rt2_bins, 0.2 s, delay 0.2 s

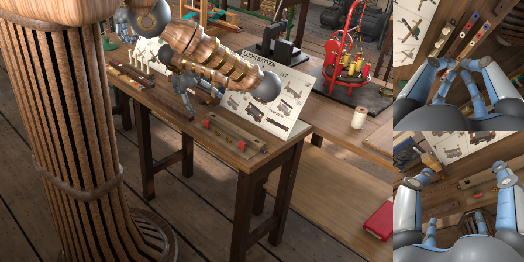R 463 -131 1024, 57 -9 -82, -81 -25 -53, 158, tips 0 -91 185, 109 0 180, 0 87 186, -114 0 178. L 594 449 1092, 0 0 -100, -30 -95 0, 23, tips 0 22 179, 21 0 178, 0 -21 178, -21 0 178. Base. Camera -671 -1019 1821, 64 51 -57, 63 -78 1

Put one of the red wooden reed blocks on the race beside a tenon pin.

0 128 128 128 128 128 128 0 128 128 128 130 128 126 128 128 128 128 128 128 128 128 128 128 128 128 224 128 128 128 128 128 128 128 128 128 128 128 128 128 128 128
